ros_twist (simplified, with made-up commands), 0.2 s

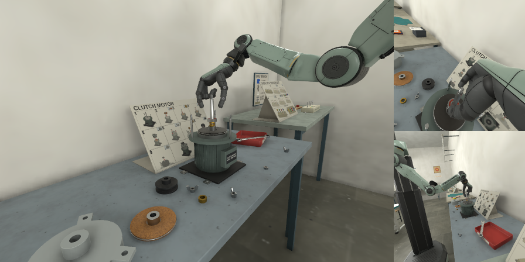R 236 620 266, -32 -7 -94, -21 98 0, 34, tips 19 19 149, 20 92 150, 8 53 90, -14 48 79. Base. Camera -434 366 337, 88 42 -24, 42 -91 -4

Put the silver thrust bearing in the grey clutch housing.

twist: {linear: {x: 0.019, y: -0.013, z: -0.137}, angular: {x: -0.03, y: 0.04, z: 0.01}}
gripper: {position: 0.034}
thumb: {thumb_x: 0.000, thumb_y: 0.000, thumb_z: 0.000}
index: {index_x: 0.000, index_y: 0.000, index_z: 0.000}
middle: {middle_x: 0.000, middle_y: 0.000, middle_z: 0.000}
ring: {ring_x: 0.000, ring_y: 0.000, ring_z: 0.000}
cmd_vel: {linear: {x: 0.000, y: 0.000}, angular: {z: 0.00}}
